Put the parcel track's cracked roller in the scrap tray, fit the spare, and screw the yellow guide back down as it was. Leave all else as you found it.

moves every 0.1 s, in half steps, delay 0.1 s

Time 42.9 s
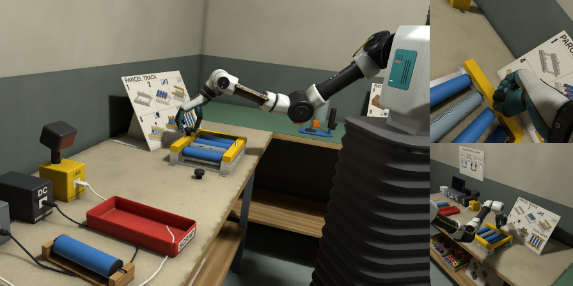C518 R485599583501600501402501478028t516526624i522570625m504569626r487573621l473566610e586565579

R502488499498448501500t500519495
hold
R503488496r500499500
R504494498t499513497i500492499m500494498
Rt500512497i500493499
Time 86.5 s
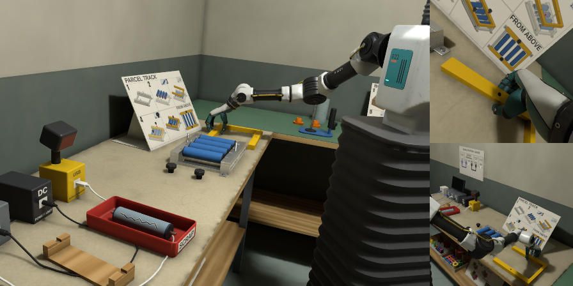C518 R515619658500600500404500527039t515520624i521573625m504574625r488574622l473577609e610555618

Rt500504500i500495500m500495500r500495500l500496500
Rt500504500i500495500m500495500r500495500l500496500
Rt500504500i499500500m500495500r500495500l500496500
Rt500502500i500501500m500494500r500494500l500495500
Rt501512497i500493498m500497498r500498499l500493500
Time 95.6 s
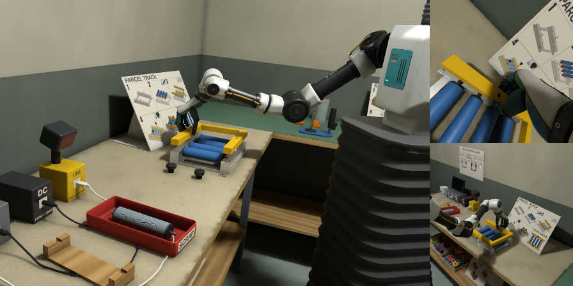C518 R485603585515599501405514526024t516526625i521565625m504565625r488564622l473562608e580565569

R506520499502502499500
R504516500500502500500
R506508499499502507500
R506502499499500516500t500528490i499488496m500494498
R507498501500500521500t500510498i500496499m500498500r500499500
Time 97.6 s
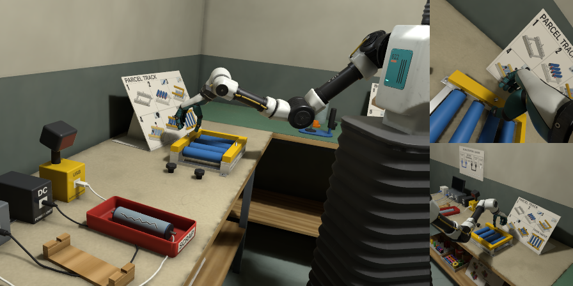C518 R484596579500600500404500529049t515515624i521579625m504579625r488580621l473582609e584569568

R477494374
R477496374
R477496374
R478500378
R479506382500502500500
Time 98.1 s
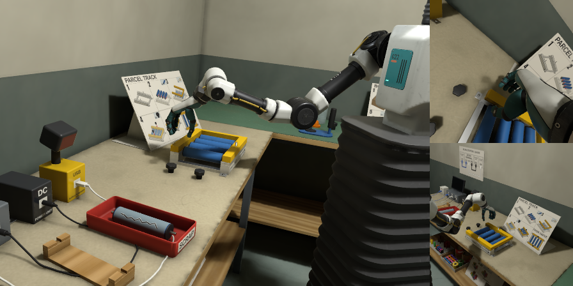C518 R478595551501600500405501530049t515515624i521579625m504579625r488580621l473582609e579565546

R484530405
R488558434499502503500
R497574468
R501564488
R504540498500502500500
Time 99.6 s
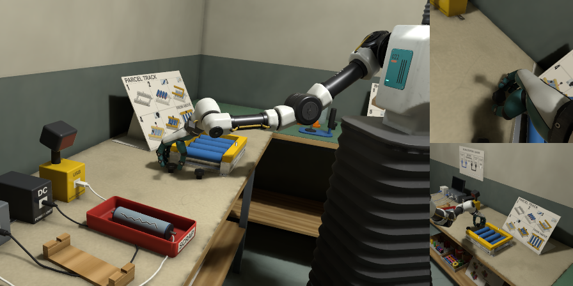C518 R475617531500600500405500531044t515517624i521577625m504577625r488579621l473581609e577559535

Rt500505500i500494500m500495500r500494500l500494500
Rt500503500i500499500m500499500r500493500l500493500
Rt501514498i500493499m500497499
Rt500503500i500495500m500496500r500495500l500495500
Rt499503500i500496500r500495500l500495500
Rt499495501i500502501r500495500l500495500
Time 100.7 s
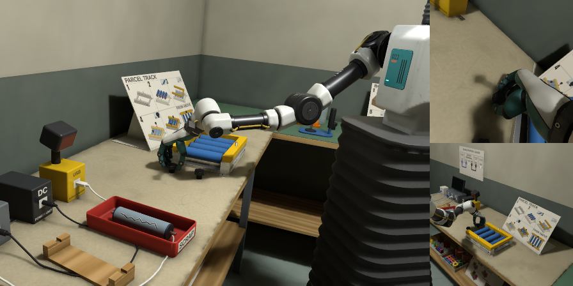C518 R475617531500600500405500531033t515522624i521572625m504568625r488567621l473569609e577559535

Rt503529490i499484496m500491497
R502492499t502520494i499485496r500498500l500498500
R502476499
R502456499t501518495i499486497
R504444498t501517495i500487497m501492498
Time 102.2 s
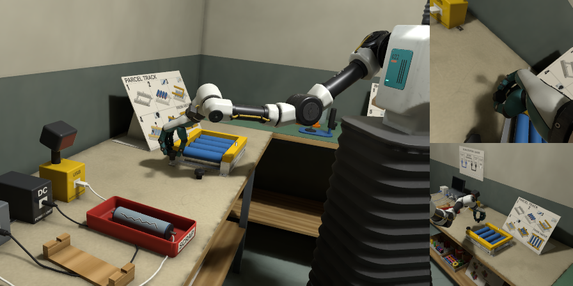C518 R475604531500600500404500530028t515526624i521569625m504569625r488565621l473567609e578560534

R511418542500474500500
R518444572500472500500
R524474601500472500500t502518495i499488497
R527490615500472500500t502521494i499487497m500493498
R527494619500474500500t502519495i499488497
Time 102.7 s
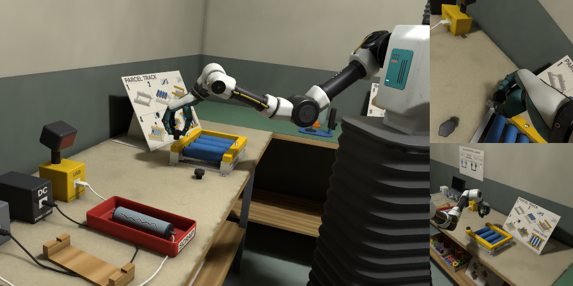C518 R477590543500600500400500510028t515526624i521569625m504569625r488565621l473567609e578563544

R528494621500474500500t502515496i500490497m500494498
R527496619500474500500
R525494616500474500500t501514497
R523496599499478498500t501516495
R518494577500482500500t501520494i499488497m501493498
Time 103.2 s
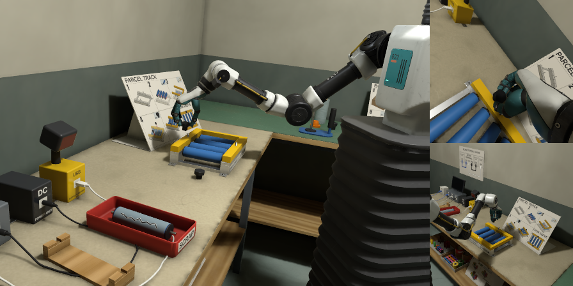C518 R483590572499600500401500488028t515526624i522569625m504569625r488565621l473567609e582567571

R514496547500490500500t502523493i499487497
Rt501515496i499490498m501495498
R504496503m500494498
R502496499500500500500
R502496499t502514497i499491498
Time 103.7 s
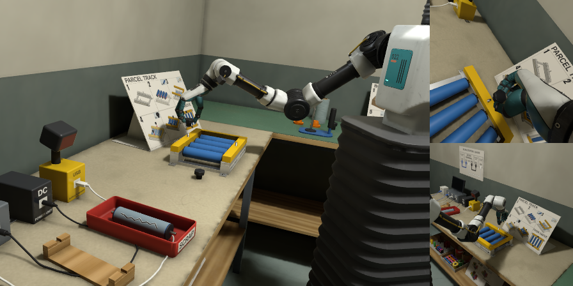C518 R485590583500600500402500480028t514526624i521569625m504569625r488565621l473567609e584565582

hold
R504498498500498500500
R504508498500494500500
R505518497500488500500t501513497m501495499
R505526497500484500500
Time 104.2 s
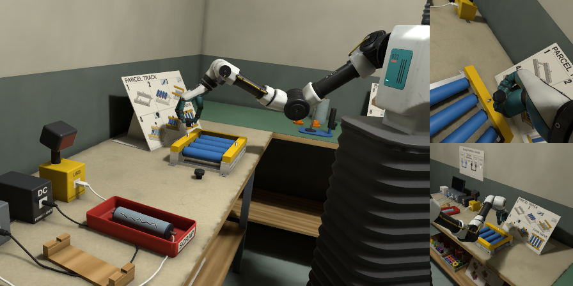C518 R485590583500600500402500478028t515526624i521569625m504569625r488565621l473567609e584565582

R505526497500482500500
R505520497500484500500
R504514498500488500500
R504510498501490502500t500512497i499492498
R503508496501490502500
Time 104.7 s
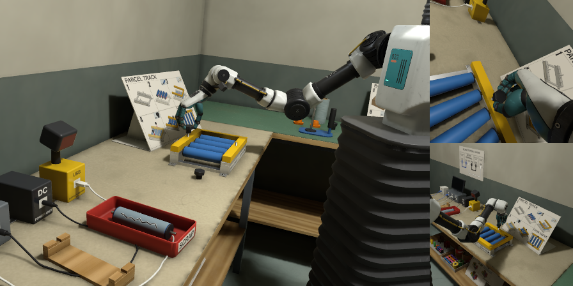C518 R485596583500600500406500466028t515525624i521569625m504569625r488565621l473567609e585565583

R504512498500490500500
R502508499500492500500i500492498
hold
R504500498500504500500t501512497m500496498
R504500498500540500500t501515496i499491497m500495498
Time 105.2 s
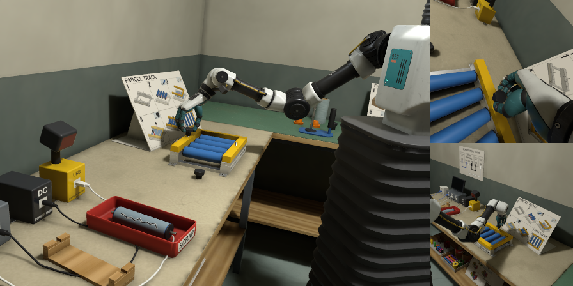C518 R485599583499600500408499460028t515525624i521569625m504569625r488565621l473567609e584565583

R503500496499578498500t501514497i499491498
R501500497500608500500t501518495i499489497m500494498
R501500497502620499500t502522494i499487497m501493498
R499500498502628499500t503523493i499486496
R499500498502628499500t503524493i499485496m501491498r500499500l500498500
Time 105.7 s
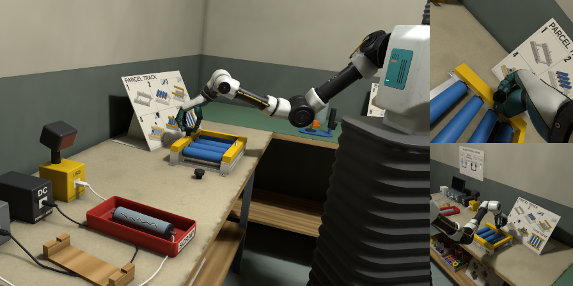C518 R485599582500600499402500519028t514526624i521569625m504569625r488565621l473567609e586570573

R499498498502596499500t503523493
R502498499503552501500
Rt503521494i499487497r500499500
Rt504520494i499488497m500493498
Rt503519495i499489497
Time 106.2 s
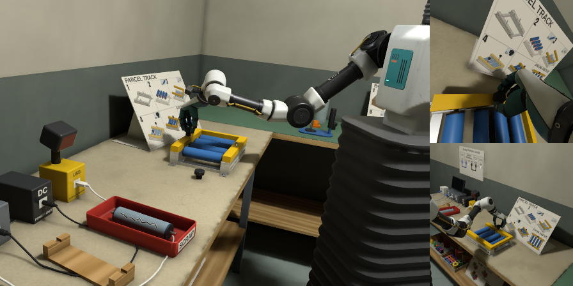C518 R484599583499600500433499574028t514525624i521568625m504568625r488564621l473565609e581567560

Rt502512497i499492498m500496498
Rt500503500i500498500m500499500
Rt499499500i500501500m500502500r500502500l500502500
Rt500497500i500504500m500504500r500504500l500504500
Rt500493500i500507500m501507500r500510500l500510500
Rt500492500i500509500m500508500r500511500l500512500
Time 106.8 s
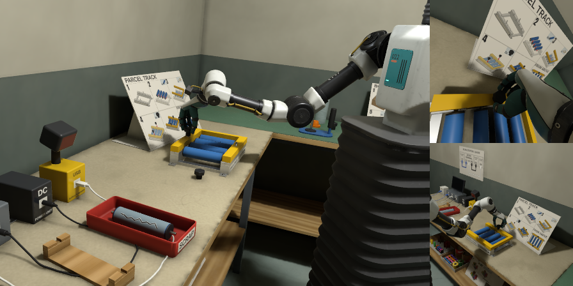C518 R485599583500600500433499574033t514523624i521571625m504571625r488566621l473567609e581567560

Rt500494500i500505500m500505500r500510500l500510500
Rt501498500
R494496485i500499500
R473496449500498500500m500499500
R465494426500496500500
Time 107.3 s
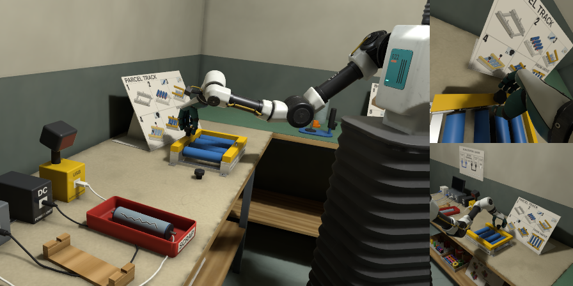C518 R484599581500600500433500574046t515516624i521577625m504577625r488577621l473579609e580567560

R501494450500496500500
R547496500500496500500
R575498551500496500500r500495500
R562500571499496498500
R508502550r499487499
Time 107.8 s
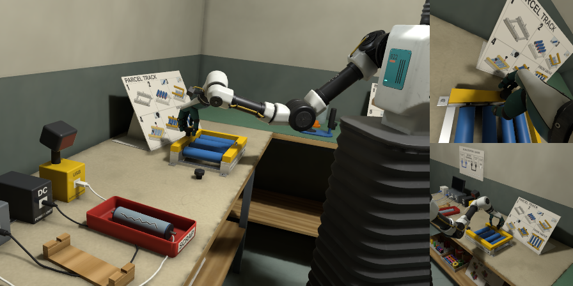C518 R486599578499600500429499570051t515516624i522578625m506587626r488583622l473579609e583569557

R449500507501500497500i498494500m499490499
R429496447502498499500i498494500m500498500r499500500
R452496410502496499500i499499500r500501500
R508498434500496500500m500501500
R556496500501496502500
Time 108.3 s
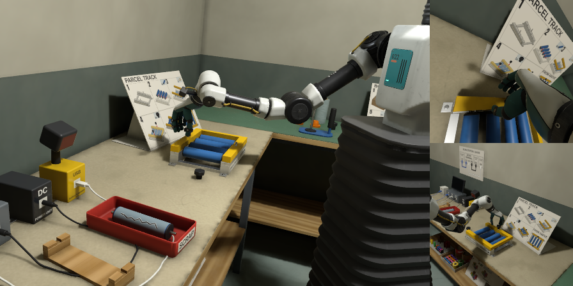C518 R478599572501600500427500569044t515516624i520576625m504576625r487576621l473579609e577563554

R580498562501496502500i501501500
R572498589r499497500
R522500567500500496500r495489500
R460500519498500496500i499497500m498489499r498493499
R430496453500498500500i498494500m499497500r499498500
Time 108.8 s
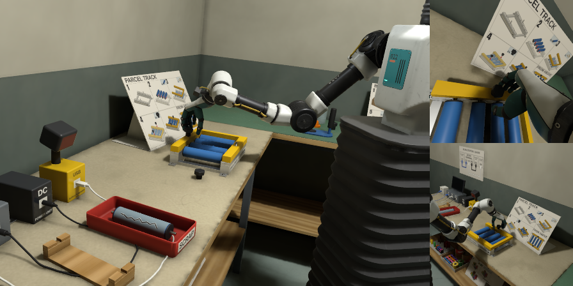C518 R487599583500600500425500566047t515517624i522579626m504578625r488578622l473579609e586572563

R448496405502496499500i499498500r500499500
R500500423m500501500
R550496487501496502500
R576496557501496502500
R571496591500496500500
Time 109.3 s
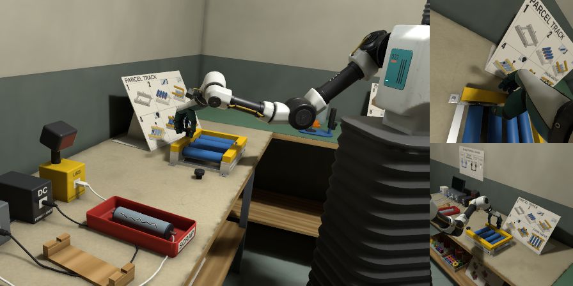C518 R483599571499600500422499563045t515517625i521576626m504577625r491584622l473579609e581567554

R527500576501500497500r495489500
R466500525501500497500m498488499r499490499
R434498456499498498500m499495499r500498500
R447494404m499499500
R498500420500496500500
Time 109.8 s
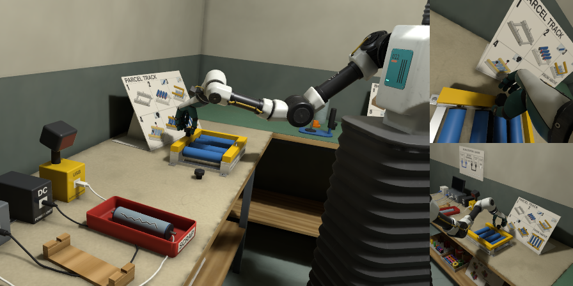C518 R481599579500600500420500560044t515516624i521576626m504576625r487576622l473579609e581567561

R545496483501496502500m500501500
R570496556501496502500
R567496593500496500500
R527500581503498496500
R468500530m498490499r499489499
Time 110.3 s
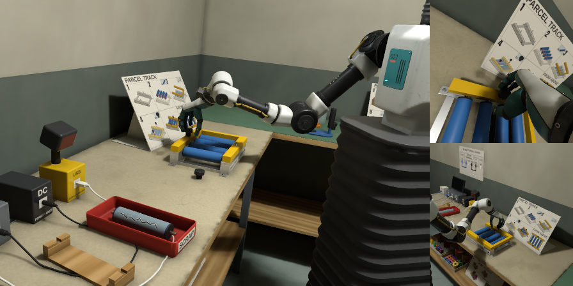C518 R487599580498600500417499556051t515517625i522581626m506585626r488581622l473579609e586572562

R438498456499498498500m499495500r500498499
R452494401m500499500
R501498416500496500500r500501500
R546496485501496502500
R568498559501496502500
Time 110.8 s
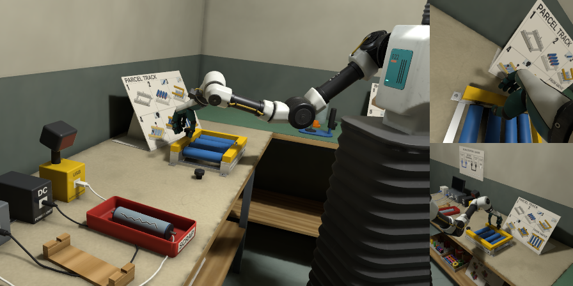C518 R482599570500600500416500555045t515516625i521576626m504576625r487577621l473579609e580567555

R562498596500496500500
R522500584503498496500
R468502528m497490499r498488499
R442498454499498498500m499495499r500497500
R457494398m500499500r500499500
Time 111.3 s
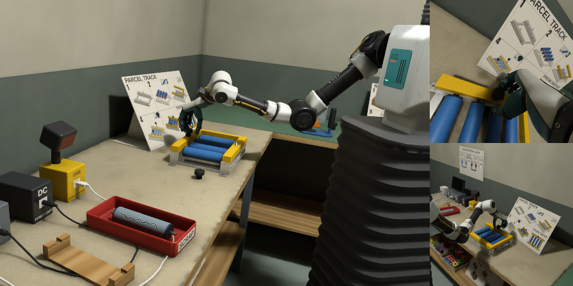C518 R484600583500600500414500551045t515517624i521577626m504577625r487576621l473579609e586571566

R506496418502496499500r500501500
R547498486503496501500r500501500
R563496564501496502500
R556498602500496500500
R517500588501498497500
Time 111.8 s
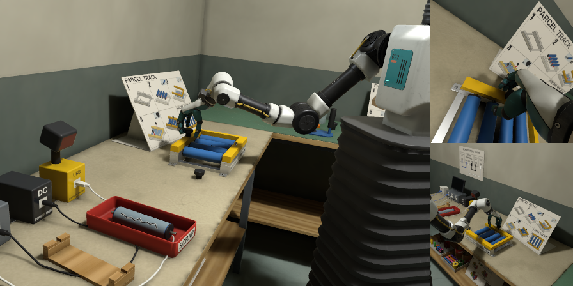C518 R486599574498600499412499547046t515517625i521576626m506579626r491590622l473579609e586572560

R466502529m498491499r498488499
R445498452499500498500m499494499r500497500
R465494396502498499500m499499500r500499500
R511496417502496499500m499500500r500501500
R547496491501496502500
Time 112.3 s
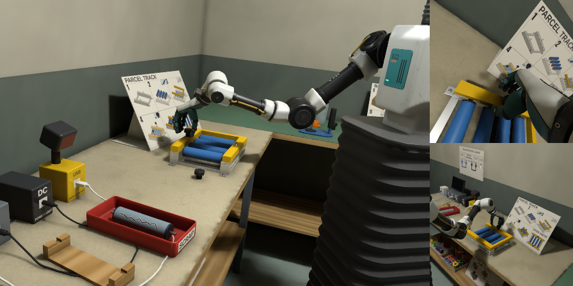C518 R482600572500600500411500545045t515516624i521576626m504576625r487576621l473579609e582568560

R558496567501496502500
R550498603500496500500
R525500598503498496500r496490500
R495500555m498491499r498488499
R478500505501500497500m499494499r500497500
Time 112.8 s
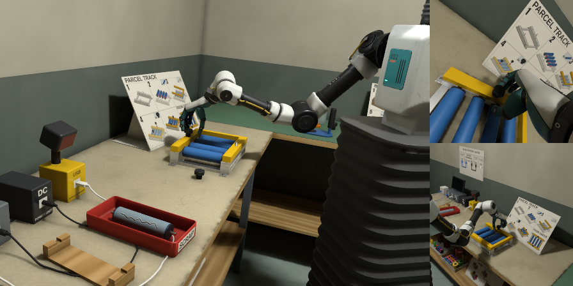C518 R489600584499600500409499540048t515517624i522582626m504579626r488578622l473579609e590573571

R476494481500498500500m500499500r500500499
R488496481r500501500
R498498492500498500500
R502498499
R504496503
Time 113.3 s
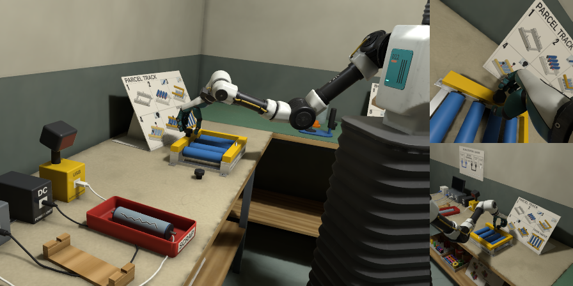C518 R485600582500600500408500539045t515517625i521576626m504576625r487577621l473579609e586571569

hold
hold
hold
hold
R501496497
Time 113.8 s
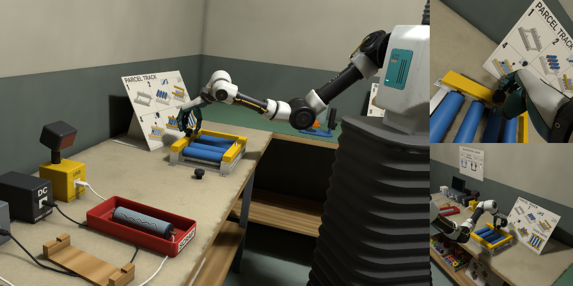C518 R485600583500600500408500539045t515517625i521576626m504576625r487577621l473579609e586570569

hold
hold
R502496490
R498496449
R497496418
R517496450
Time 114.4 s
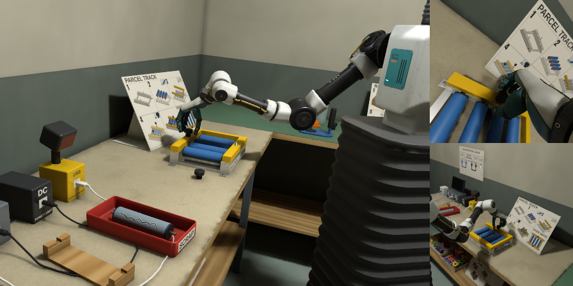C518 R484600578500600500408500539045t515517625i521576626m504577626r487577621l473579609e585571567

R542498519
R548500579
R536500594r499489499
R499502550m498490499r500488499
R464502483m499492498r500498500
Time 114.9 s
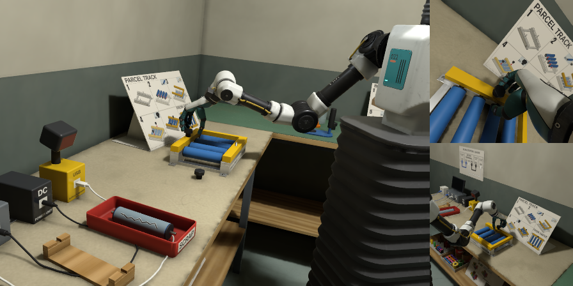C518 R489599585499600500408499538049t515517624i522583626m504579626r487577621l473579609e590573571

R457496419i500495499m500498499
R480496402m500501500r500502501
R521498455i501500500
R546498528
R550498587i500502500r500497499
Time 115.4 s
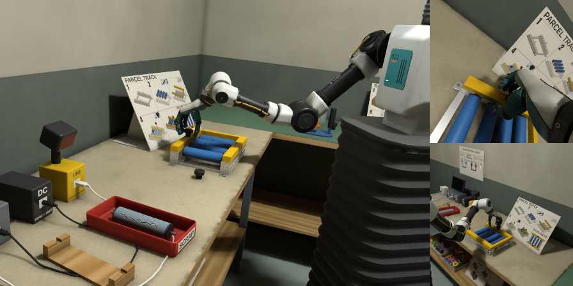C518 R485600572500600500408500539044t515517625i521576625m504577625r489583622l473579609e585571561

R539500604r499490499
R511500569m498492499r499488499
R482500521t500506500i497499500m498500499r500495500l500495500
R468494478t500504499i499500500m500500499r500499500l500499500
R477496474t501516497i499495500m500496499r500499500l500498500
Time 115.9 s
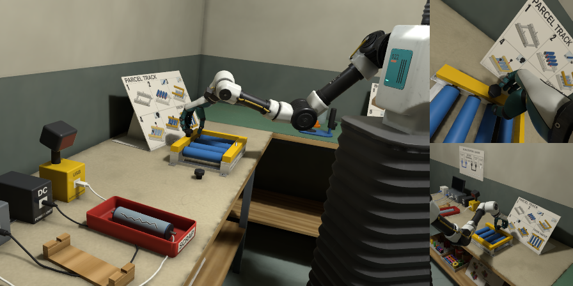C518 R487600586500600499408500539046t515519625i521579625m504580625r488575622l473577609e588572572

R493498483503498501500t502526492i499487498m500489498
R502498495501494502500t499502501i500490500m500492501r500495500l500496500
R503494501501498502500t501501500i500499500m500501500r500498500l500498500
R500494504500512500500t503513497i500494499m500499500
R500498500500552500500t503529489i499487497m500496498
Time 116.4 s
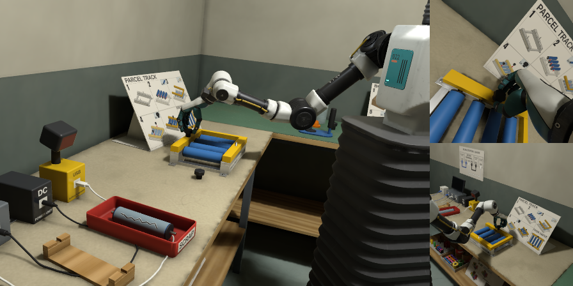C518 R485600583500600500407500538032t515526624i521573625m504574625r488572622l473574609e586571569

R499496498500586500500t503531488i500485496m500494498
R499494498501574502500t505533487i499483495m500492498r500497500l500497500
Rt509531488i499482495m500491498r500496500l500496500
Rt514531488i498482495m500489498r500496500l500496500
Ri498483496m500490498
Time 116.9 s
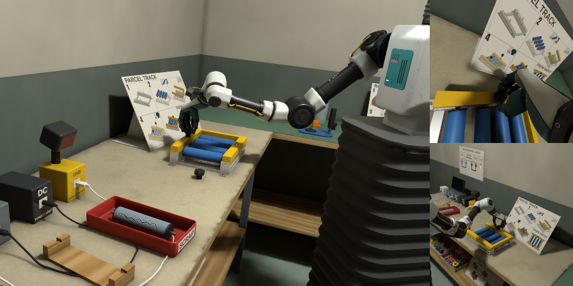C518 R485600582500600500431500572026t507530622i523570624m504572624r488570622l473571609e581568560

Rt516530489i497485496m500491498
Rt508516496i498492498m500496499
Rt499500500i500500499m500501500r500501500l500501500
Rt499498500i501502500m500503500r500503500l500503500
Rt499497500i501504500m500505500r500505500l500505500
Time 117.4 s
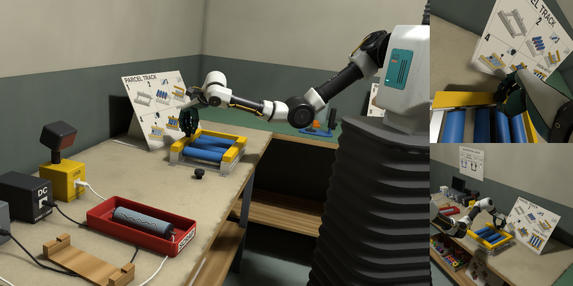C518 R485600582500600500431500572030t507527623i523571624m504573625r488569622l473571609e581568560

Rt502490500i500508501m500507500r500508500l500508500
Rt506489500i499507500m500503500r500507500
Rt507490501i498503500
Rt505496501
R503490496500496500500t503498501i499500501m500501501r500502500l500502500
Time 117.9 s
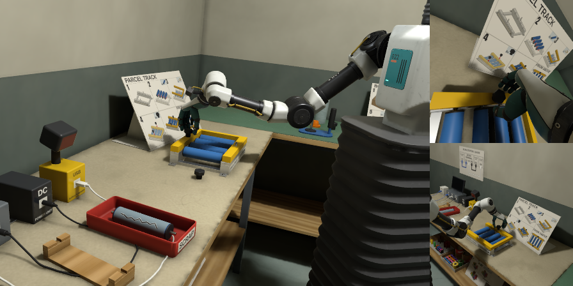C518 R485600583500600500431500573047t513515624i522578625m504578625r488578622l473579609e581568561

R504476498500490500500m500501500
R503464496500480500500t501500500i500501500
R503456494500474500500
R508462480500468500500
R512474458500464500500
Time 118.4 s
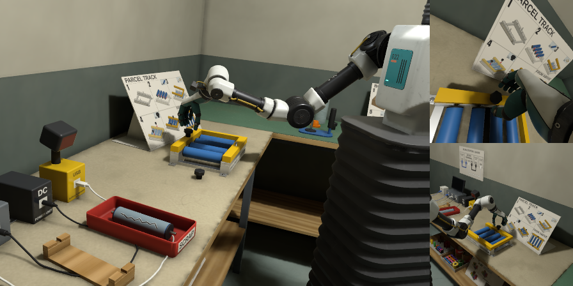C518 R485594582500600500422500563048t515515624i521578625m504578625r488579622l473581609e582568562

R516488437500460500500
R516494428500458500500
R518496427500456500500
R518496427500458500500
R518496427500458500500
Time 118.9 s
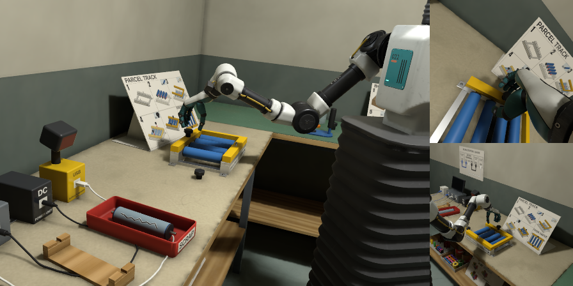C518 R488592567500600500406500534048t515515624i521579625m504578625r488579622l473581609e586572559

R518496427500458500500
R519498429500456500500
R518496427498458501500
R519496429498458501500
R518498427500458500500
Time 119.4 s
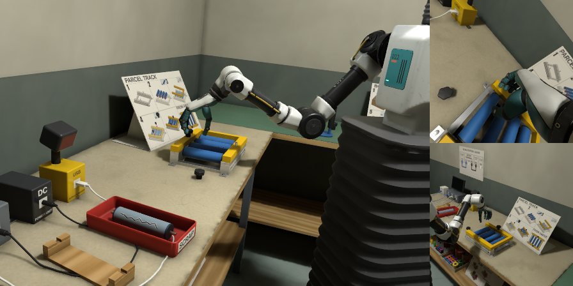C518 R492592551499600500400499500048t515515624i521579625m504578625r488579622l473581609e590575553

R518498427500456500500
R517496425499458498500
R517496430497458499500
R518498432500458500500
R516506437500458500500
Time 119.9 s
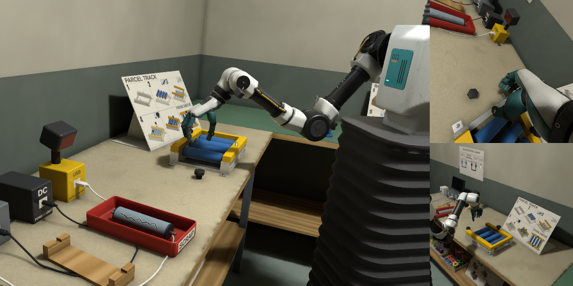C518 R496592534500600500406500465048t515515624i521579625m504578625r488579622l473581609e591575546

R514514445500458500500
R511530460498458501500
R507544476498458501500
R505556488500458500500
R503560494500460500500
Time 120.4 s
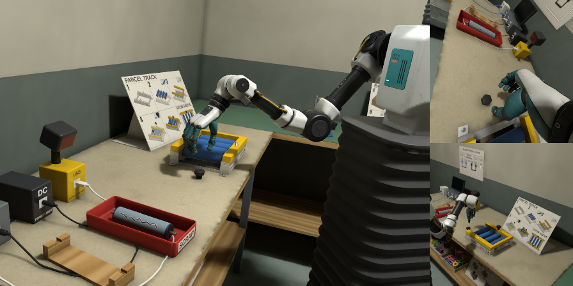C518 R499599524500600500424500435048t515515624i521579625m504578625r488579622l473581609e591575544

R503554496500466500500
R502540499498474501500
R502524499498484501500
hold
R504500498500498500500
